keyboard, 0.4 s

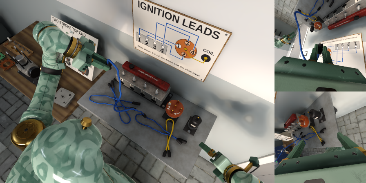R 294 738 130, -16 77 62, 67 55 -51, 110. L -124 510 417, 71 70 3, -4 0 100, 16. Base. Camera 948, -1 86 51, 100 1 0

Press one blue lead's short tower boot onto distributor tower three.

L> d26 f79 s49 e4 x15
